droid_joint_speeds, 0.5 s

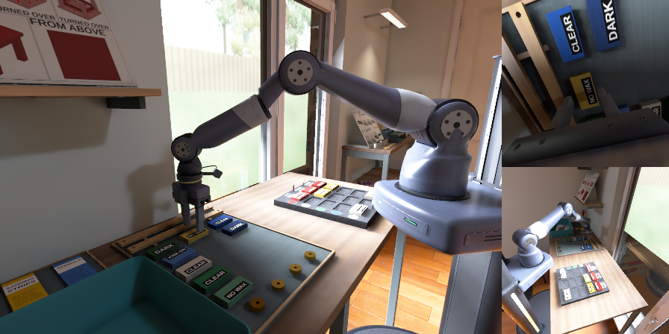R joints 12 76 41 0 63 125, 678 -130 50, -1 0 -100, -69 73 0, 48. Torso joints 578. Base. Camera 603 597 395, -12 -96 -24, -99 13 -1

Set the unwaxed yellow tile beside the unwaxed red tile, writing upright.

[0.00, 0.00, 0.01, 0.00, -0.01, 0.00, 0.56, 0.000, 0.000, 0.000, 0.000]
